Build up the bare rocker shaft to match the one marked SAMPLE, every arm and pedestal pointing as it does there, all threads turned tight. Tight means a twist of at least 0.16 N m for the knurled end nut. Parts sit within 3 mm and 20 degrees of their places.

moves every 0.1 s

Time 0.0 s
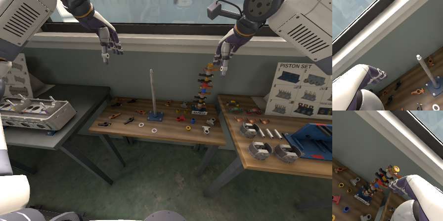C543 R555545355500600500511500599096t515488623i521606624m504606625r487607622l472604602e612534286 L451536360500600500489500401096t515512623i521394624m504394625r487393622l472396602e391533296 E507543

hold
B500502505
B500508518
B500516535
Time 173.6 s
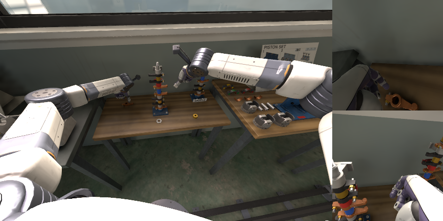C546 R515585375454587518536500593030t515515610i516575607m507543574r490540566l479539559e596539293 L429633401502600502577500436030t515485625i515423626m506456574r490460566l478461560e405566314 E512546

R483555489500514500500t500505498i500497500m500500499r500500499l500500499e480522513 L496508499t500496500
R481551489500512500500t501507497i501495499m500500497r500500497l500500497e476520513 L499504500t500497499i500505499
R479546489500510500500t501500498i500502500m500500501r500500501l500500501 L500500500t500499500i500501500
R478544489500509500500r500500502 L500500499500501500500i500499500
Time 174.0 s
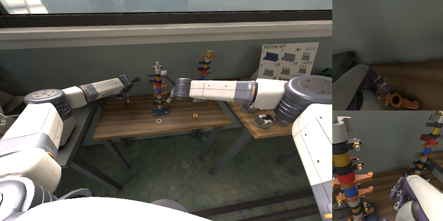C546 R508606370457587526552500585022t516521607i517572607m506543572r490540564l478539557e587548298 L428635400500600500574500433024t515481624i515427625m506456574r490460566l478461560e404567313 E512546

R478542489500508500500i499505501m500500502l500500502 L500500500
R477538489500507500500e474523507 L500500500500500500500
R477535488500505500500e473521506
R477533488500504500500e472519505
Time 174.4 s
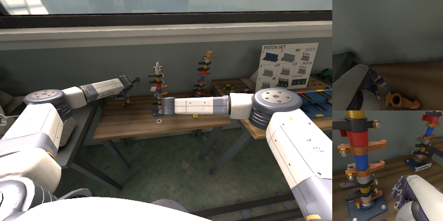C546 R498624366460586531561500580028t517517607i516577607m506543574r490540566l478539559e576559301 L428635400500600500574500433026t515482625i515425625m506456574r490460566l478461560e404567313 E512546

R477531489500504500500e476524502
R479528491500503500500e480532499
R483527492500502500500e485537496
R488525494e490535494
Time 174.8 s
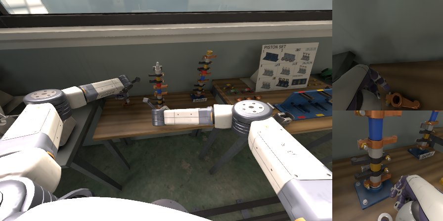C546 R490635362461587532564500577028t517517607i516577607m506543574r490540566l478539559e568571301 L428635400500600500574500433026t515482625i515425625m506456574r490460566l478461560e404567313 E512546

R494515497500501500500e493521496
R498507499
R499500500
hold
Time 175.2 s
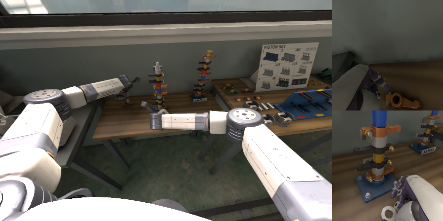C546 R488639361462587532565500576028t517517607i516577607m506543574r490540566l478539559e566576300 L428635400500600500574500433026t515482625i515425625m506456574r490460566l478461560e404567313 E512546

L500501500
L498506502
L497513503
L497518503
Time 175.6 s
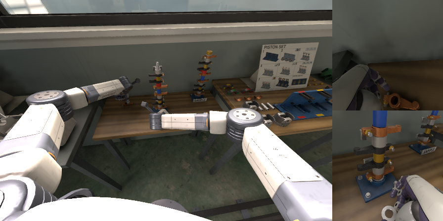C546 R488639361462587532565500576028t517517607i516577607m506543574r490540566l478539559e566576300 L427638401500600500574500433026t515482625i515425625m506456574r490460566l478461560e405568314 E512546

L498518501t500496500i500503500
L499513501t500495500i500505500
L500506500t500495500
L500502500t500495500i500505500
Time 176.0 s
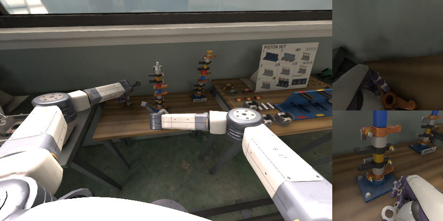C546 R488639361462587532565500576028t517517607i516577607m506543574r490540566l478539559e566576300 L426643401500600500574500433018t515477625i515430625m506456574r490460566l478461560e406571314 E512546

Lt500495500i500505500
Lt500495500i500505500
Lt500499500i500501500
Lt500493498i500506498l500500499
Lt501486496i501513496m500500497r500500497l501500497
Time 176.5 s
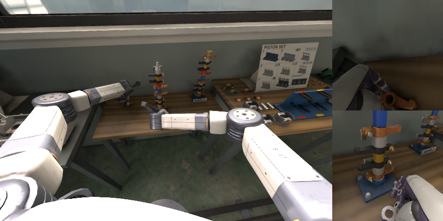C546 R488639361462587532565500576028t517517607i516577607m506543574r490540566l478539559e566576300 L426643401500600500574500433015t515474625i515432626m506456574r490460566l478461560e406571314 E512546

Lt502481494i503518494
L500499500t501487496i502513496m500500497r500500497l501499497
L500492500t500493498i501507498m500500497r500500497l501500498
L501483500m500500497r500500497l500500498
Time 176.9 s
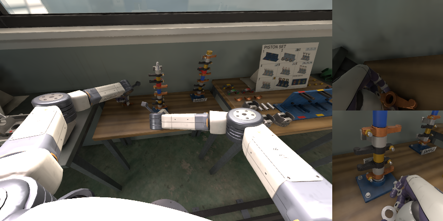C546 R488639361462587532565500576028t517517607i516577607m506543574r490540566l478539559e566576300 L426642401500600500574500433013t515473624i515434625m507456570r490460562l479460556e406570314 E512546

L505472500i501507499m500500497r500500497l500500498
L509463500t501492498i501508498m500500497r500500497l500500498e497482501
L515452501t501490498i501510498m500500497r500499497l500499498e500479503
L519447501t501488497i502512497m500500497l500499498e503477504
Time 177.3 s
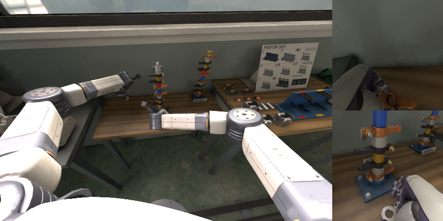C546 R488639361462587532565500576028t517517607i516577607m506543574r490540566l478539559e566576300 L430627401500600500574500433013t515473624i515433625m507456566r491460558l479460553e405564314 E512546

L524442501t501486496i502514496m500500497e508476507
L525441499500499500500t501484496i502516496m500499498r499499499l500499499e510475508
L527440498t501483495i502517494
L528441498r500499499l500499499
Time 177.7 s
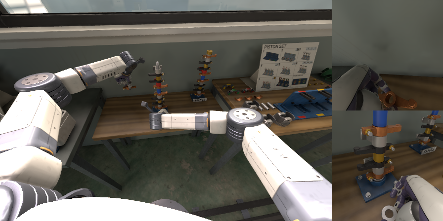C546 R488639361462587532565500576028t517517607i516577607m506543574r490540566l478539559e566576300 L440602401500600500575500433013t515472624i515434625m507455563r490459557l478459551e409553317 E512546

L529441498i503517495r500498499
L529441497
L530442496e525471508
L532443495e527469506
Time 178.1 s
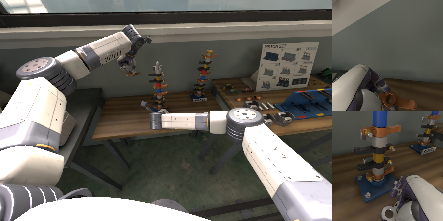C546 R488639361462587532565500576028t517517607i516577607m506543574r490540566l478539559e566576300 L452578400500600500575500433013t515472624i515434625m507455563r490457556l478458551e417543320 E512546

L534447493e530472506
L537452490500499500500e532475504
L540460487e532479503
L543466484e533480502
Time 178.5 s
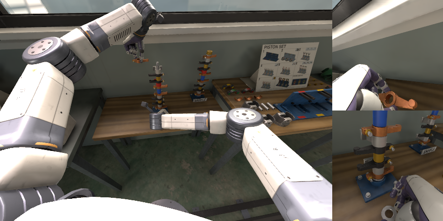C546 R488639361462587532565500576028t517517607i516577607m506543574r490540566l478539559e566576300 L466560397500600500575500434013t515472624i515434625m507455563r490457556l478458551e430532322 E512546

L546476480e531477499
L546485478e528474495
L540493479e523476494
L531499483e518480494
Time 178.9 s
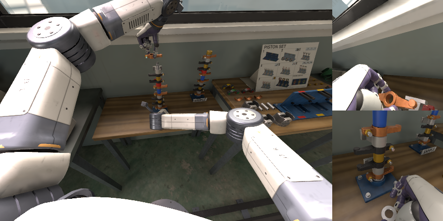C546 R488639361462587532565500576028t517517607i516577607m506543574r490540566l478539559e566576300 L486550388500600500575500434013t515472624i515434625m507455563r490457556l478458551e441523321 E512546

L519501489e511488496
Le505495499
hold
hold
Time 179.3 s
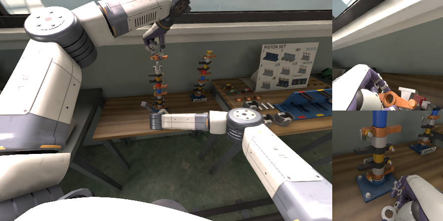C546 R488639361462587532565500576028t517517607i516577607m506543574r490540566l478539559e566576300 L491551385500600500575500434013t515472624i515434625m507455563r490457556l478458551e444520319 E512546

hold
hold
R501508501e501511497 L500506499e498498499
R502515502e502522493 L500513499500501500500e496497498
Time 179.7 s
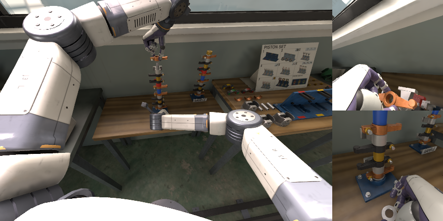C546 R488641361462587532565500576028t517517607i516577607m506543574r490540566l478539559e566578300 L491553385500600500575500434013t515472624i515434625m507455563r490457556l478458551e444519319 E512546

R503519502e501526491 L500519500e494501500
R502516501t500505500i500495500e500523491 L500521500e495506503
R501512500e501519492 L500521500
R500506500t500505500i500495500e500513495 L500517500t501487497i502513496
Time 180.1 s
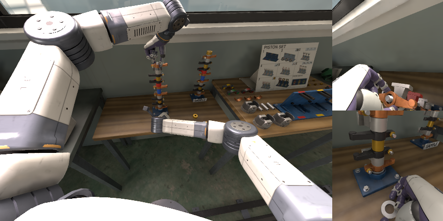C546 R489647361462587532565500576022t517521607i517572608m506543574r490540566l478539559e566588296 L491561385500600500574500433013t515473624i515434625m507455563r490457556l478458551e442521320 E512546

Ri500495500 L499511500t500496499i500504499
Ri500495500 L499505500t500501500i500499500
Ri500495500 Lt500503500i500497500
Rt500499499i500499499 Lt500504500i500495500
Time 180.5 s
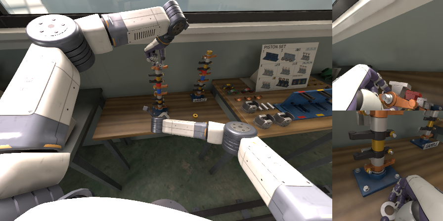C546 R489647362462587532565500576018t517523607i517568608m506543574r490540566l478539559e566589296 L491563385500600500574500433016t515475624i515432625m507455563r490457556l478458551e441523321 E512546

Rt500503498i500497498m500500498r500500498l501500499 Lt500506500i500493500m500501505r500502504l500502504
Rt501505498i501497498m500500497r500500497l501500497 Li500495500m500501506r500501504l500501503
Rt501506499i501495499m500500497r500500497 Lm500500506r500502507l501502505
Rt500504499m500500497r500500497l501500497 Lt500501500m500500506l500500503
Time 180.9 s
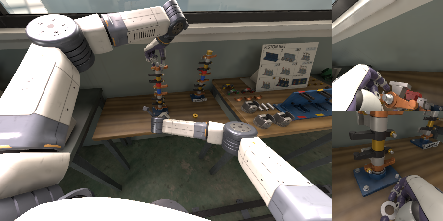C546 R489647362462587532565500576018t517523607i517569608m506543571r490540563l479539557e566589296 L491563385500600500575500433025t515481624i515426625m507456569r490459562l478460556e441523321 E512546

Rm500500497r500500497 Lm500501505r500501505l500500503
Rm500500497r500500497l501501498 Lr500500502l500500502
R500497500m500500497r500500497l500500498 Lr500500502
R500493500e502504498
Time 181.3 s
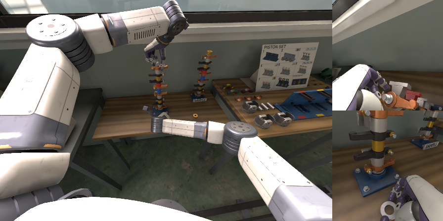C546 R489646362462587532565500576018t517523607i517568608m506544567r490540560l479539554e566589296 L491563385500600500574500433025t515481624i515426625m507457574r490460566l478460558e441523321 E512546

R500488500m500500497r500501497l500500498e503506497 Ll501500501
R501485500e502502499
R500485500
R500489500m500501498r500501499l500501499 Ll500501501
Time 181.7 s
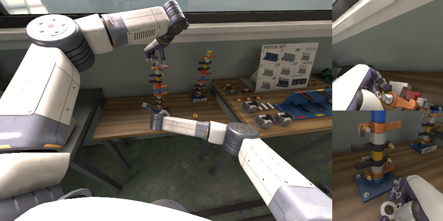C546 R489641361462587532565500576018t517523607i517568608m506544565r490541557l479540552e567590295 L491563385500600500574500433025t515481624i515426625m507457574r490460566l479460559e441523321 E512546

R500495500
hold
Rr499501499l500501499
hold
L500498499
L500490499
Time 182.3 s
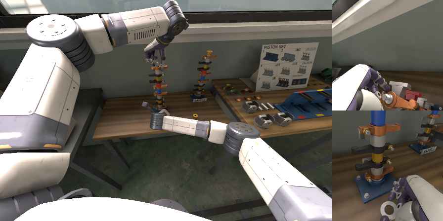C546 R489640362462587532565500576018t517523607i517568608m506545563r490542556l478541551e567589295 L491563385500600500574500433025t515481624i515426625m507457574r490460566l479461560e441523321 E512546

L500482499
L497479496
R500497499 L492480492500501500500e491484492
R501487497 L483484485502505498500e471481487
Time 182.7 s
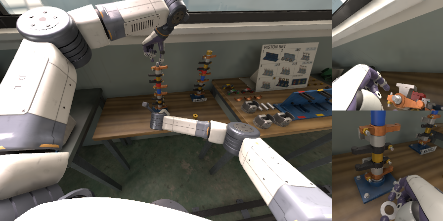C546 R489640361462587532565500576018t517523607i517568608m506545563r490542556l478541551e567589295 L490556383500600500574500433025t515481624i515426625m507457574r490460566l479461560e440519319 E512546

R502474495 L475487478504510495500e450486483
R503459494 L469490476506516492500
R504446495t500504498i501494497r500501500e510475508 L468493481507521490500
R506439497t500506498i501493497e509469509 L468500490507524488500
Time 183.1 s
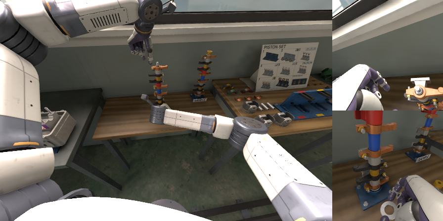C546 R490624359462586533565500576018t517523607i517568608m506545563r490542556l478541551e571582298 L479551375511599508558500418025t515481624i515426625m507457574r490460566l479461560e416517311 E512546

R506438498t500507497i501492496e508469508 L469509497506524487500e434535477
R506438499t500508497i501491496e505469507 L468518500505524487500
R506436500t500509497i501490496e504468506 L467524501505524486500
R505438501t500510496i502489495e501469505 L469526497504524485500
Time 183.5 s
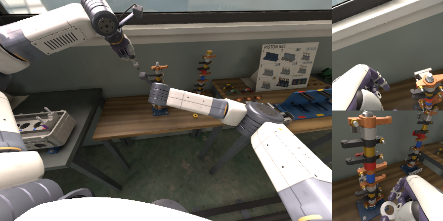C546 R493597359462586533565500576018t517523607i517568608m506545563r490543556l478541551e574569301 L466557374532594508526499403025t515481624i515426625m507457574r490460566l479461560e390532299 E512546

R505439503e500468504 L473525493502523486500
R504440508t500508497i502491496m500501499e495465504 L478521493501519488500
R502444515t500505498i501494498r500501499e492467503 L485515495500513491500
R500449524t500504498i501495498e487465502 L492509498500507495500
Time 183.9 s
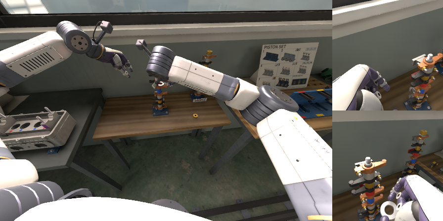C546 R495573362462587532565500576019t517523607i517568608m506545563r490543556l478541551e573555302 L458566371549587499499500400025t515481624i515426625m507457574r490460566l479461560e378544288 E512546

R497456531e485460500
R493466537i501494498e479455498 L500501500
R492475541t500506498i501493497e475458496
R492485538t500507497i501492496e474467495 L499500500
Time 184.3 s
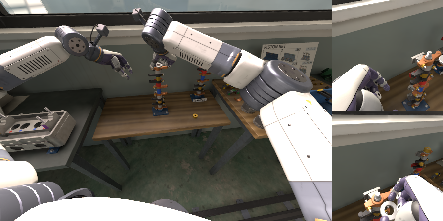C546 R492558377462587532564500576019t517523607i518568608m506546562r490544556l478541551e564538302 L457566370550587498497500400025t515481624i515426625m507457574r490460566l479461560e377545287 E512546

R493492532t500508497i501491496e476476495
R497498518t500509497i501490496e486488497
R500500507t501510496i502489495
Rt500508496i501491496
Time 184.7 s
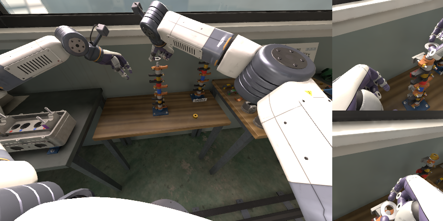C546 R490556385462587532565500576019t517523607i517568608m506546562r490544556l478541551e557531300 L457567370550587498497500400025t515481624i515426625m507457574r490460566l479461560e377545287 E512546

Rt500505498i501494498
Rt500504498i501495498 L500501499t500501500i500499500
L500507492500499501500
L503515484500498504500
